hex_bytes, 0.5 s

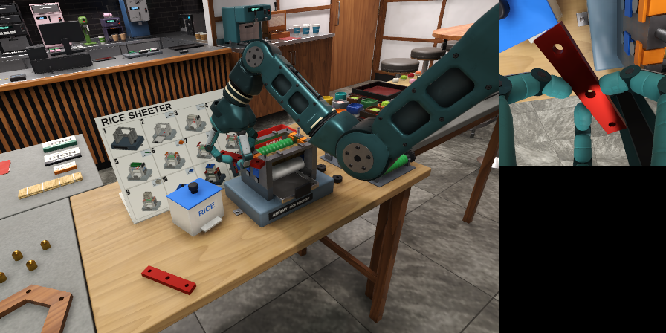R -51 335 624, 1 100 0, 99 -1 -10, 27, tips 0 -21 135, 23 13 137, -17 10 136. Base. Camera 1311, -3 48 87, 100 7 0

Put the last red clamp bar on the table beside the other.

40D493B1680F7F26A0EA2800800800800800800800800800800800800
